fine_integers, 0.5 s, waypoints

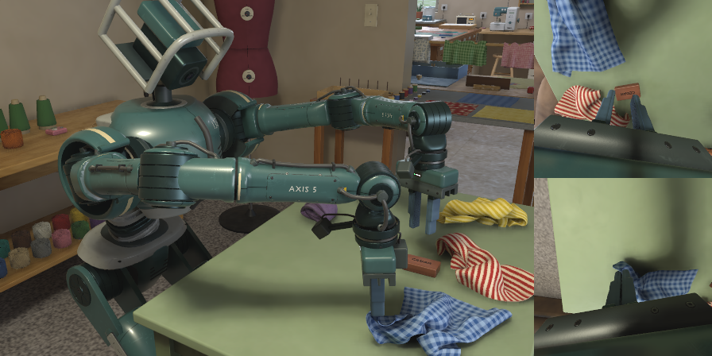R 606 -144 877, 6 4 -100, -44 90 1, 1. L 599 96 921, 4 -2 -100, -92 38 -4, 28. Base. Camera 844 -821 1362, -52 78 -35, 84 55 -2
60551,-14393,87669,-6913,29926,434,85,59942,9650,92109,-17412,25945,-612,2829,0,0,0

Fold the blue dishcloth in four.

60327,-15260,88691,-12541,28061,212,0,60545,7198,89956,-17517,25865,-613,2829,-1,0,-2
